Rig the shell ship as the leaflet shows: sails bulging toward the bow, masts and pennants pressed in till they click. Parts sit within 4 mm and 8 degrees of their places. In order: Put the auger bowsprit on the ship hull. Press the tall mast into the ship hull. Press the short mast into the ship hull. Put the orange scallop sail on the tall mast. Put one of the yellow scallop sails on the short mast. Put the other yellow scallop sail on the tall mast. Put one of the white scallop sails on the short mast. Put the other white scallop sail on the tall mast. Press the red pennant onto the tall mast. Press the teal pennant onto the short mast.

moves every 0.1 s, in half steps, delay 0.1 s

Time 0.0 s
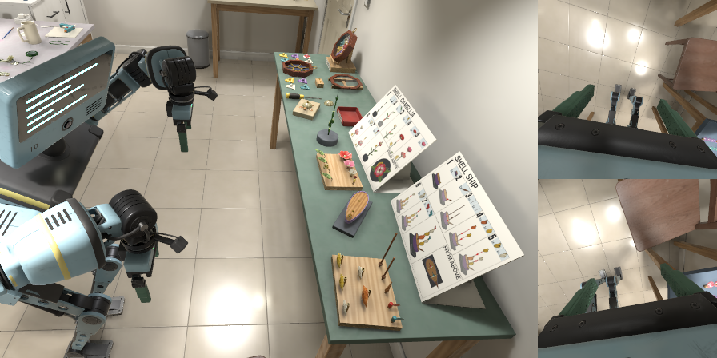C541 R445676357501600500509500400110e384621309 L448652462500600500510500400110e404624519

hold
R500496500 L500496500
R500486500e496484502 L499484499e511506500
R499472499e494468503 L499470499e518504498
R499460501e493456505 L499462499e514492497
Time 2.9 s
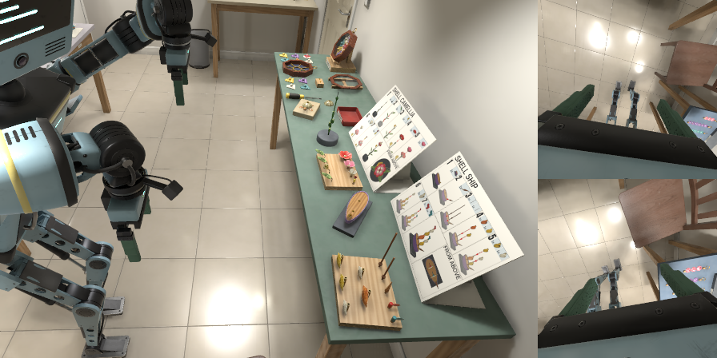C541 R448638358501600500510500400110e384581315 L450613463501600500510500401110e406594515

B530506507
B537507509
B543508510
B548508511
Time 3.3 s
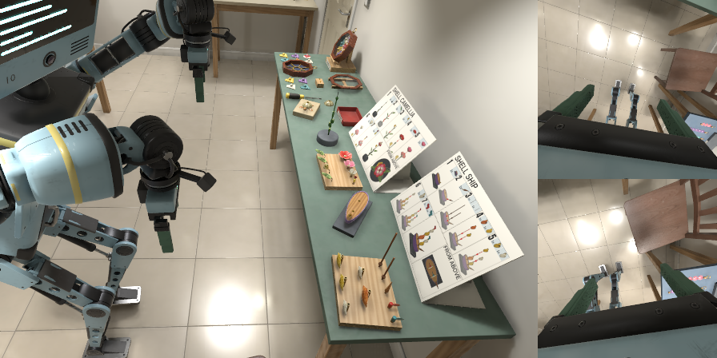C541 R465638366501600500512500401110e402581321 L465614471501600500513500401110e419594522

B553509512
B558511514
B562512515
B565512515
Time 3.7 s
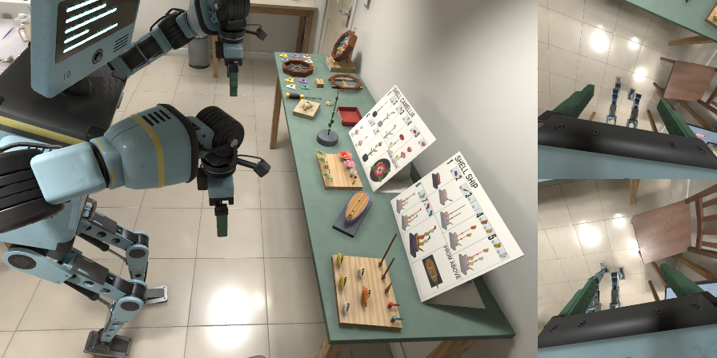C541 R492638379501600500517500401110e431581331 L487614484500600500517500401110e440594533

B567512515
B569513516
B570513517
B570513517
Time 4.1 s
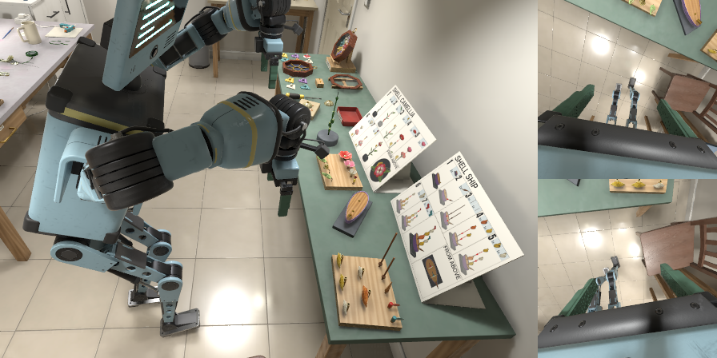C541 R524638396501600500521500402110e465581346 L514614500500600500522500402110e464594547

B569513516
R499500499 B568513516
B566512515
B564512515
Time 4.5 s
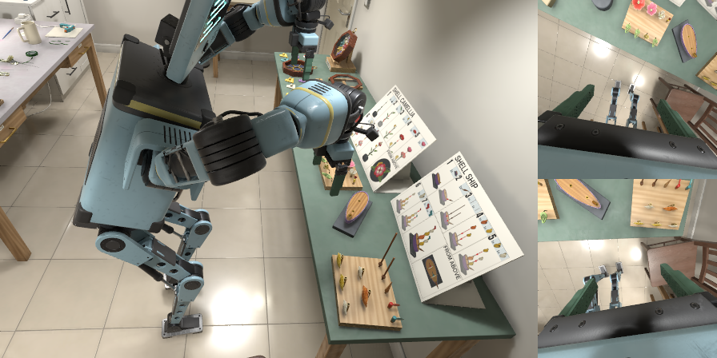C541 R554638415501600500526500403110e498581361 L540614519500600500527500404110e487594563

B560511514
B555510513
B550509512
B545508511
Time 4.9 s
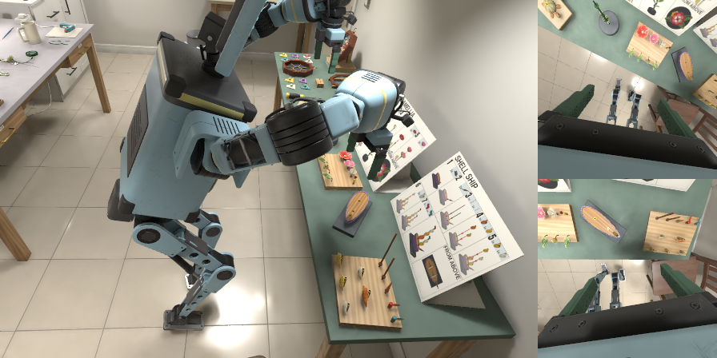C541 R579638431500600500530500405110e525581375 L560614534500600500530500405110e505594576

B540507509
B533506507
B526505506
B519503505
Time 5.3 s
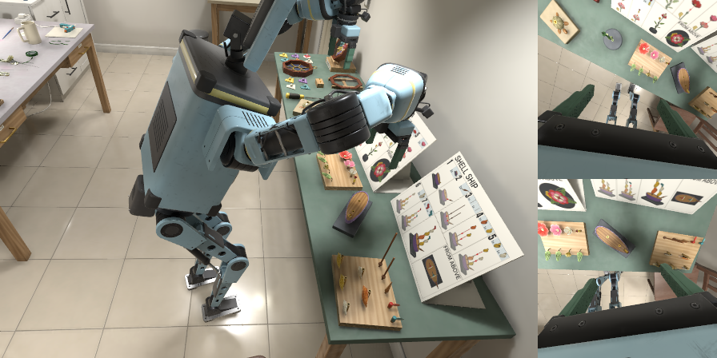C541 R594639442500600500532500405110e541581385 L572614544500600500533500405110e516594585

B512502503
hold
hold
hold
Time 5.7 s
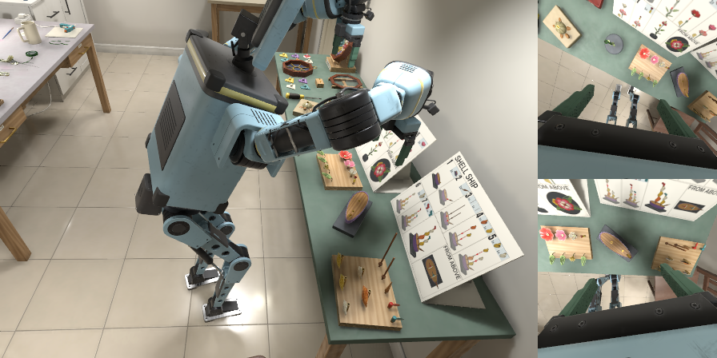C541 R596638444501600500533500405110e544581387 L574614546500600500533500406110e519594586

hold
hold
hold
hold
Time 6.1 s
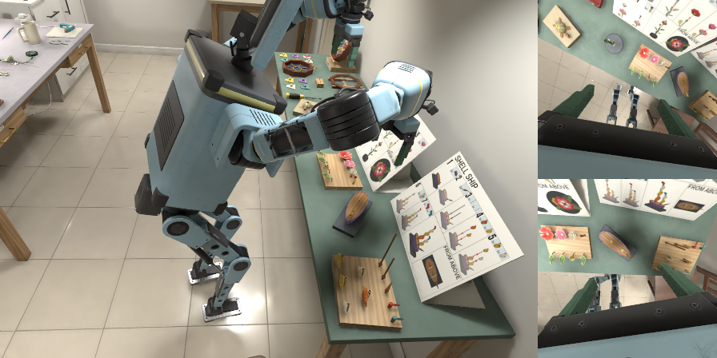C541 R596638444501600500533500405110e544581386 L574614546500600500533500406110e519594586

hold
R506506481500506500500
R515514463500514500488
R529528445500524500500
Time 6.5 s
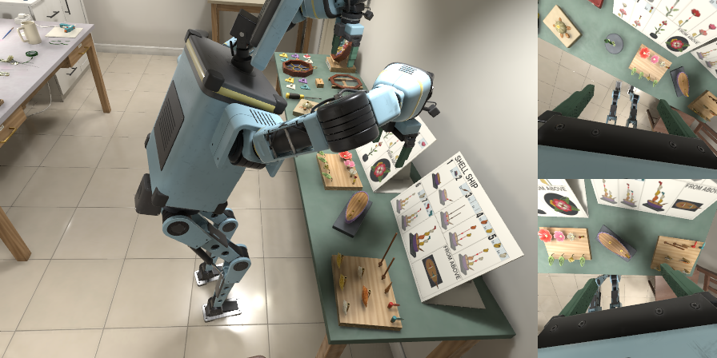C541 R598640440501600500528500404110e543582384 L574614546500600500533500406110e519594586

R540542433500532500466
R544552429500534500500
R545554427500534500470
R542554425500534500500
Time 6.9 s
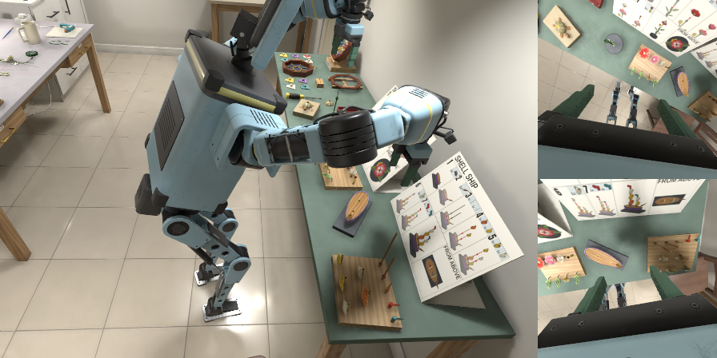C541 R607650425500600500504500400062e544589379 L574614546500600500533500406110e519594586

R538554423500534500471
R532556424500536500500
R526558421499536499500
R521558421499534499500
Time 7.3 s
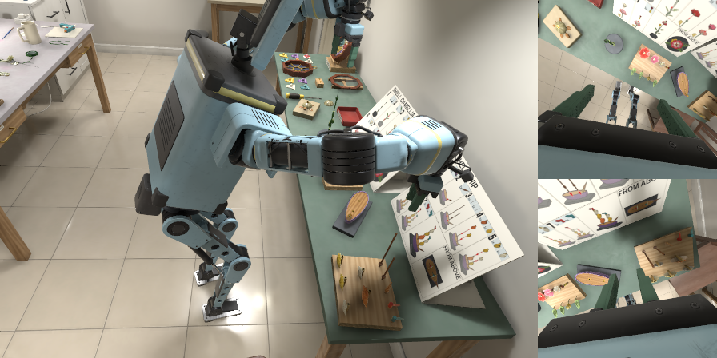C541 R614662408500600500477500403033e545596374 L574614546500600500533500406110e519594586

R514560420500534500500
R502564423500534500500
R493566425499536501500
R482568431500534500500
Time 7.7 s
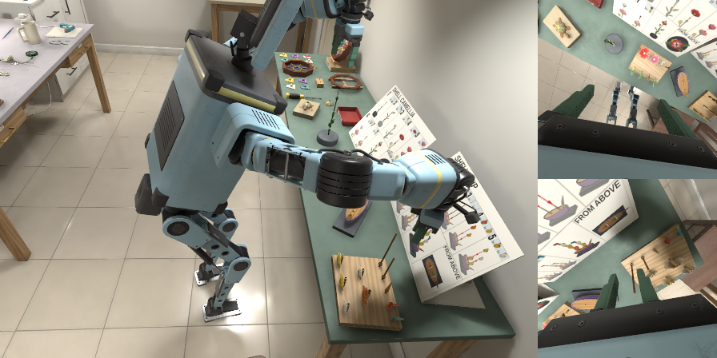C541 R615676390500600500452500412033e543605367 L574614546500600500533500406110e519594586

R472570436499534499500
R462572446499534499500e466542463
R457570458500532500500e466534469
R464558475500524500500e472526477
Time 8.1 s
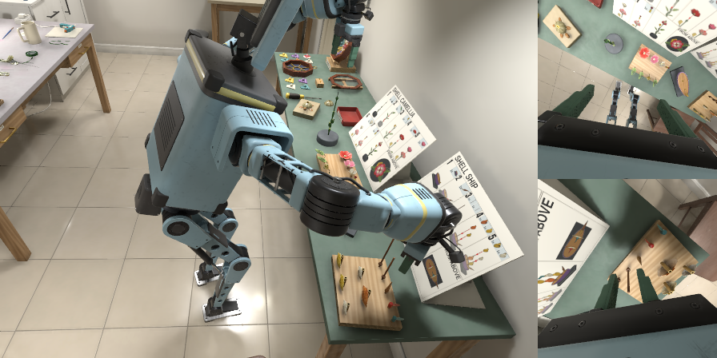C541 R607692378500600500431500427033e536614359 L574614546500600500533500406110e519594586

R473542488500516500500
R486524495499508501500
R496506499
hold
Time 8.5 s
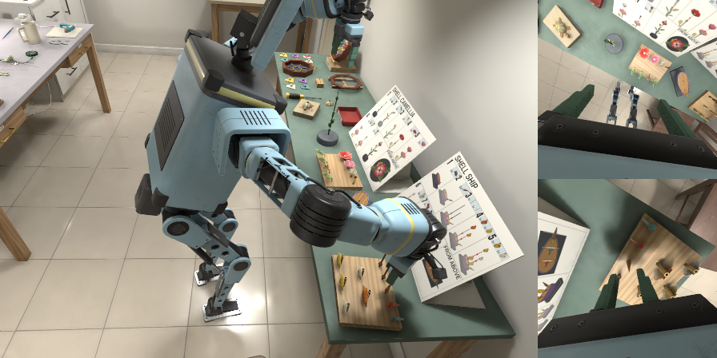C541 R603698376500600500426500433033e534616357 L574614546500600500533500406110e519594586

hold
R500516497
R498536493
R498556493499502499500
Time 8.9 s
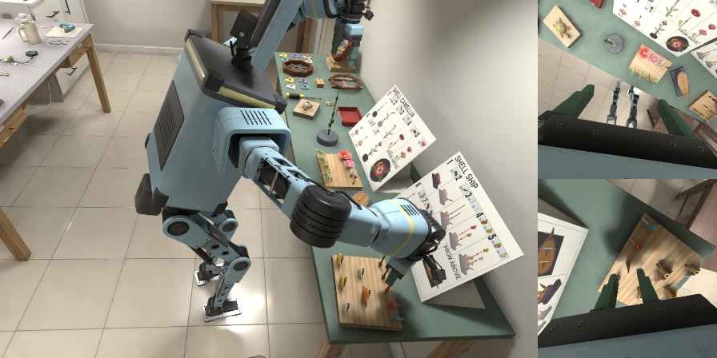C541 R603701376500600500426500433033e534618357 L574614546500600500533500406110e519594586

R501566496
R500558497
R500540497e506524500
R500520500
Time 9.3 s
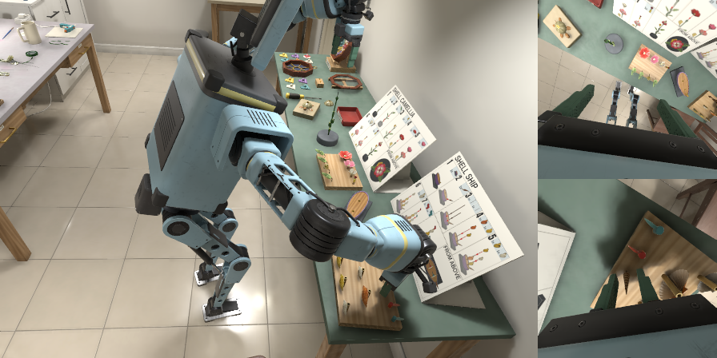C541 R603713375500600499425500433033e535626356 L574614546500600500533500406110e519594586

hold
hold
R500500500500500500467
hold
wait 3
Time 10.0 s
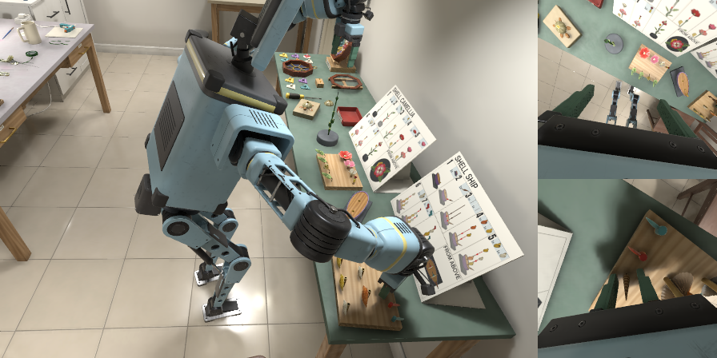C541 R603714375500600499425500433033e535627357 L574614546500600500533500406110e519594586

hold
hold
hold
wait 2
R501492501
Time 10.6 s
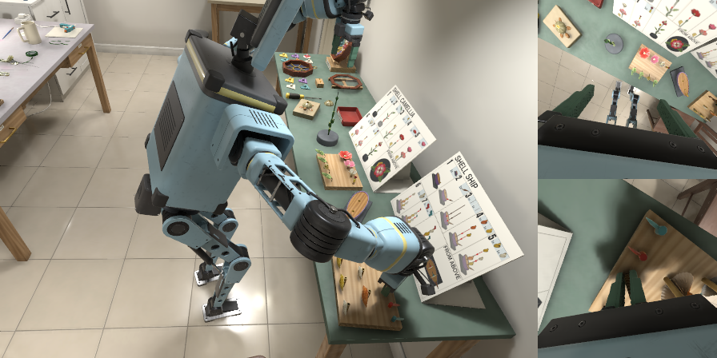C541 R603714375501600499425500433010e535627356 L574614546500600500533500406110e519594586

R501482501
R501468501
R497460503501500499500
R481456512510508501500
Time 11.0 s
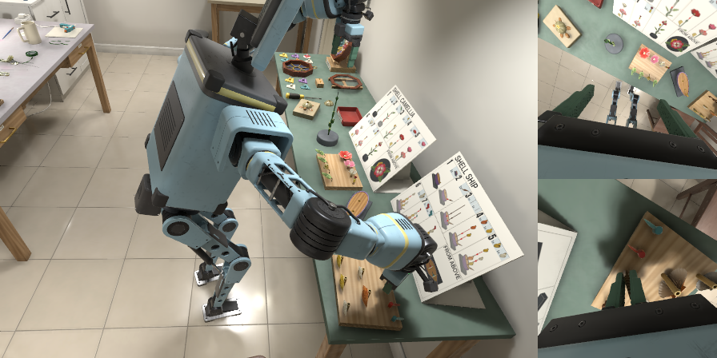C541 R603708375501600499425500433010e534622357 L574614546500600500533500406110e519594586

R460456520520516505500
R450458528526522505500
R448462533528524504500
R448464542528524504500
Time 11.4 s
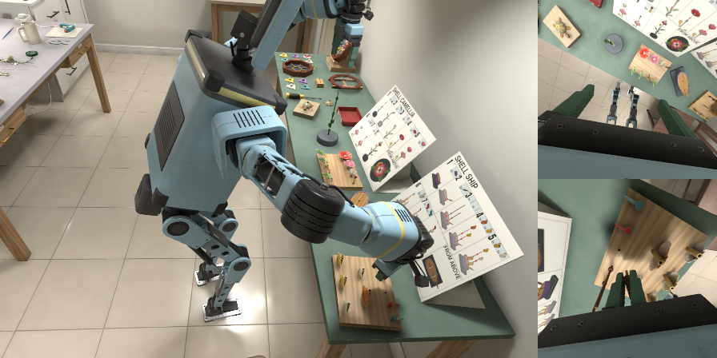C541 R593699381500599517416509446010e527609356 L574614546500600500533500406110e519594586

R451468547528522502500
R457474556530522500500
R462478562528524499500
R470484568528524499500
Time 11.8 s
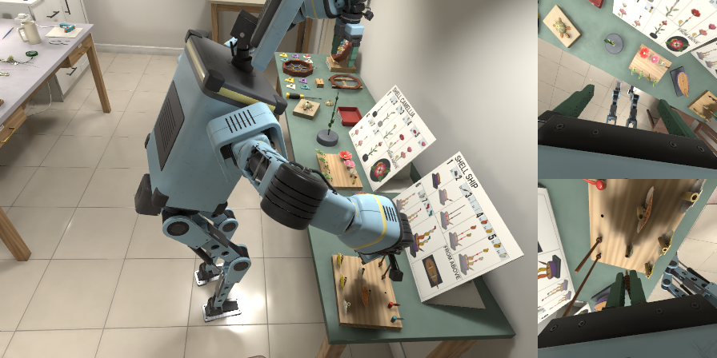C541 R584693393505593537408519465010e517602356 L574614546500600500533500406110e519594586

R478492572528522496500
R483500574528522493500
R489504574528524493500
R495508574528524493500
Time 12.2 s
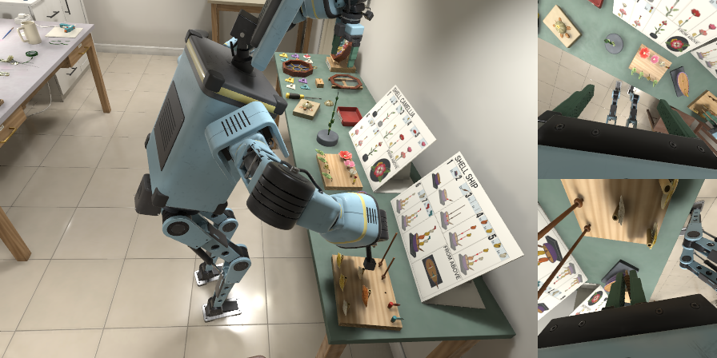C541 R580692409517583554405528487010e512603355 L574614546500600500533500406110e519594586

R500512574527522492500
R504516572526524489500
R506520568525524488500
R508520559522520488500
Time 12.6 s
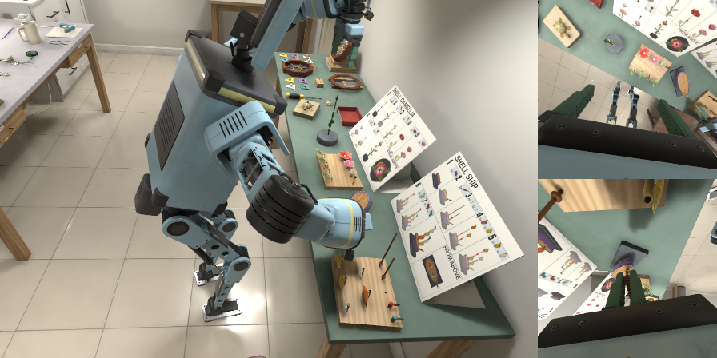C541 R581696424534569564407536510010e514611352 L574614546500600500533500406110e519594586

R509518549518516489500
R507512528511510494500
hold
hold
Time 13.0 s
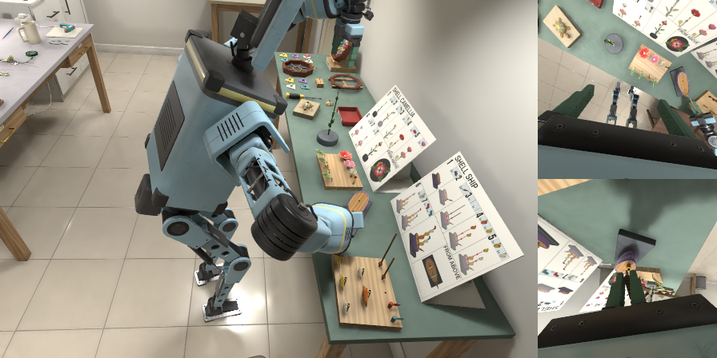C541 R582699431542561567410539521010e516619351 L574614546500600500533500406110e519594586

hold
R502502507497500500500
R502506515
R501508514497500500500
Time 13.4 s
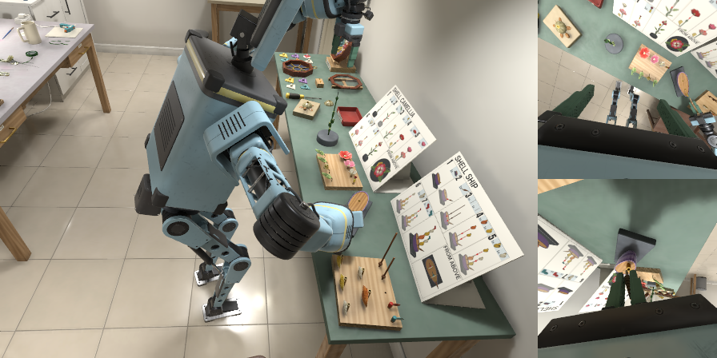C541 R582699433542562566410540520010e519617352 L574614546500600500533500406110e519594586

R503506508
R503504506
R505506507
hold
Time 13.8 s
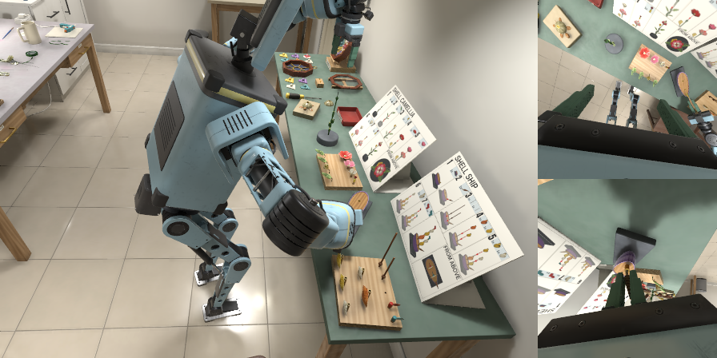C541 R583701434542562566410540519010e522617353 L574614546500600500533500406110e519594586

hold
hold
hold
R506506505
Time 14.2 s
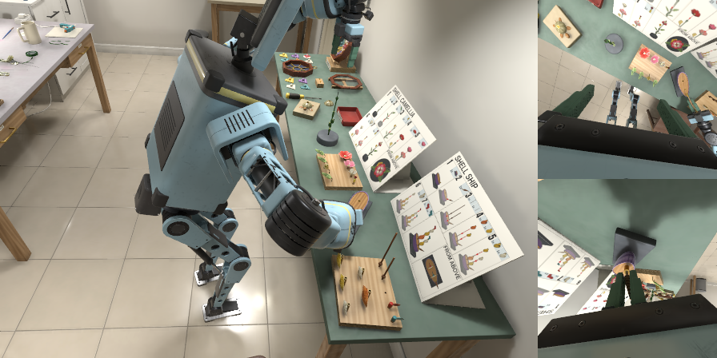C541 R583701435542563566410540519010e523617353 L574614546500600500533500406110e519594586

R509512511
R509514514500502500500
R509510511
R505508507
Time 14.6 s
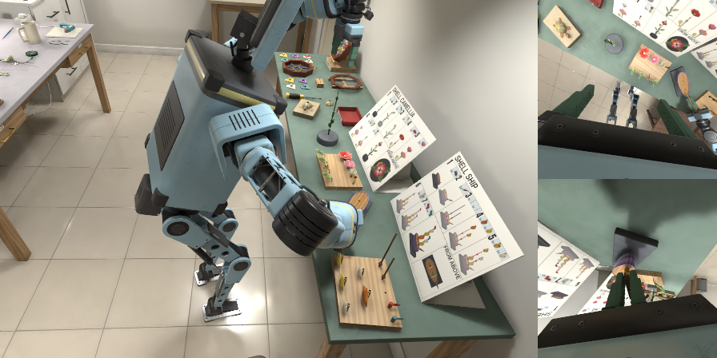C541 R585703437542563566410540520010e527618354 L574614546500600500533500406110e519594586

R503504503500500500522
hold
hold
hold
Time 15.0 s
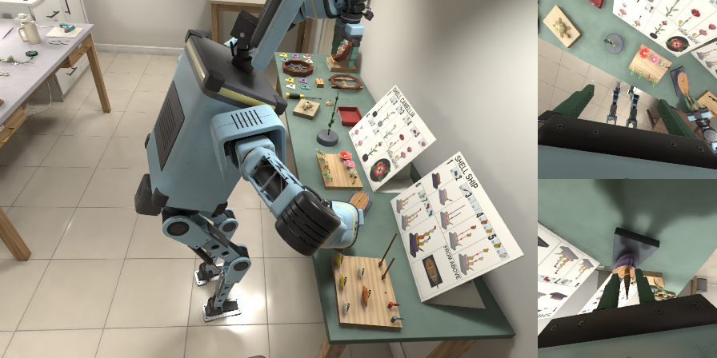C541 R585704437542563566410540519032e528619354 L574614546500600500533500406110e519594586

hold
hold
hold
R495490490
R486480479
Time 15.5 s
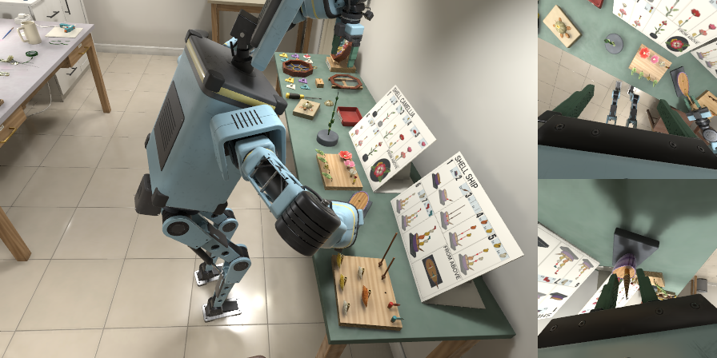C541 R585703437542563566410540520032e526618354 L574614546500600500533500406110e519594586

R482472472
R479470470
R480464463494498503500
R478454453482494511500e452428511
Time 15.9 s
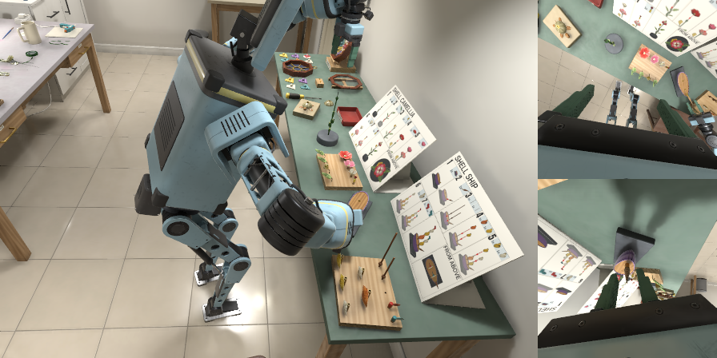C541 R581697431542563565410540519032e515613352 L574614546500600500533500406110e519594586

R479444448472490518497e463404526
R488436448468490520500
R501434449468490517500
R513432450467490516500
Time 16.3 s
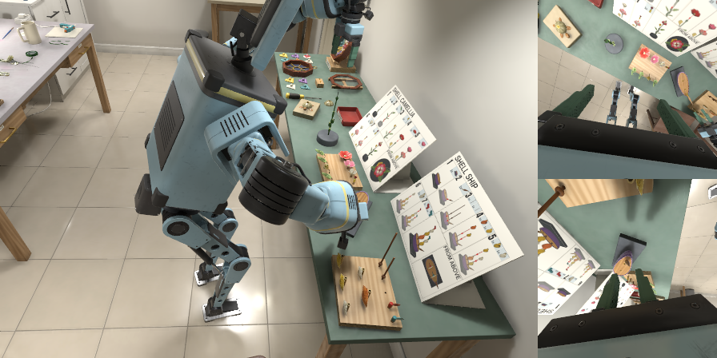C541 R577684420530579553405531506029e508593359 L574614546500600500533500406110e519594586

R526436454468490517500
R539442457468490517500
R552452458467490516500e548482522
R565464459467490513500e565494521
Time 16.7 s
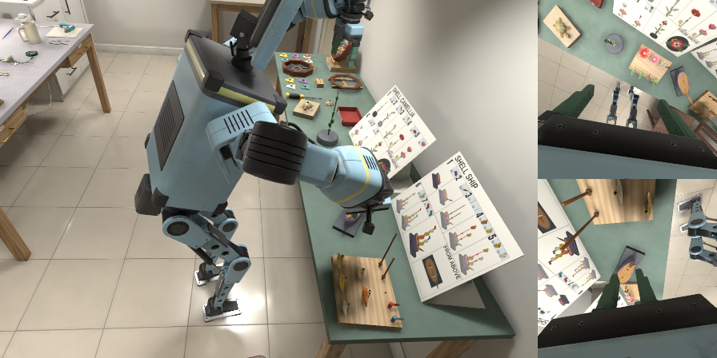C541 R584670410516593533402519493029e513584366 L574614546500600500533500406110e519594586

R572482457467490513500e579492535
R575500457467490513500e591490549
R567516466468490511500e586494549
R547530475473492508500e570500542
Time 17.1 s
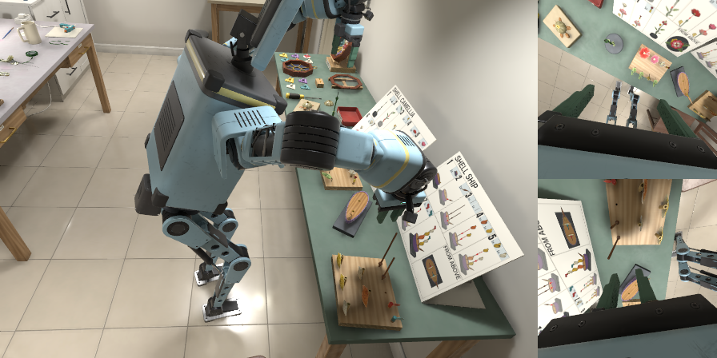C541 R599667401504599510402506483029e532583374 L574614546500600500533500406110e519594586

R526532483482496505500
R510516493492498500500
hold
R499500499
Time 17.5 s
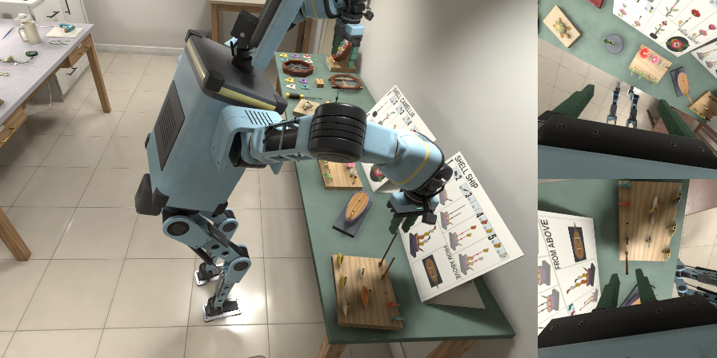C541 R604672398500600498402500479029e538583378 L574614546500600500533500406110e519594586

hold
hold
R501514501
R501530501
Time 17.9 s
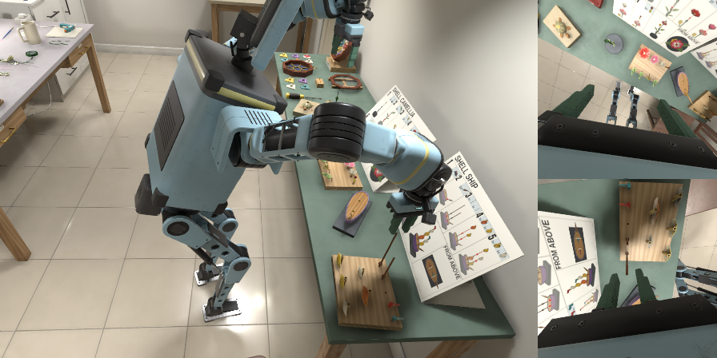C541 R604672398501600499402500479029e538584378 L574614546500600500533500406110e519594586

R500552500
R500566500
R500572500
R500566500e528526502
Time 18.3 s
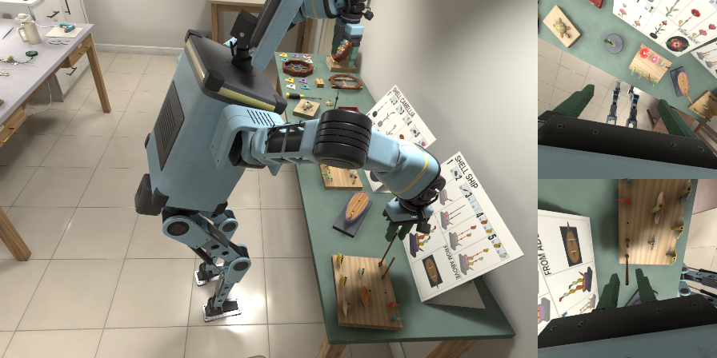C541 R604684398500600498402500479029e543589378 L574614546500600500533500406110e519594586

R500552500e523520502
R500536500e516514504
R500518500e507508501
Re503504500
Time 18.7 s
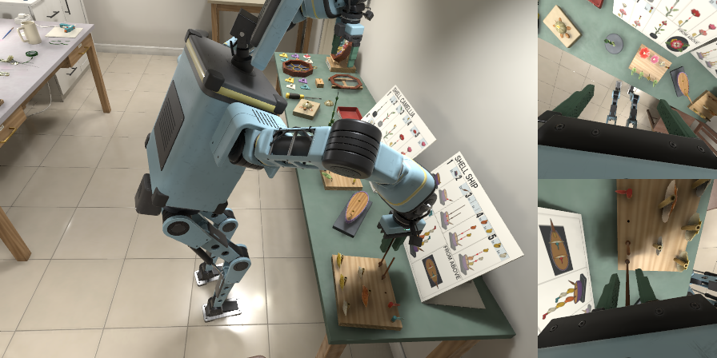C541 R604695398500600498402500479029e547592378 L574614546500600500533500406110e519594586

hold
R500500500501500501471
hold
hold
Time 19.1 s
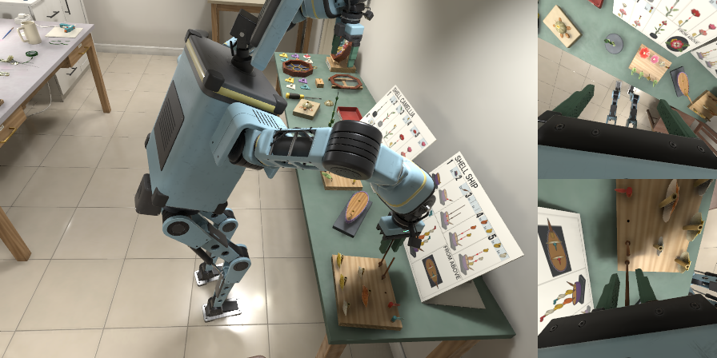C541 R605695398500600499402500479019e547593378 L574614546500600500533500406110e519594586

R500500500
hold
hold
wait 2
R500492500
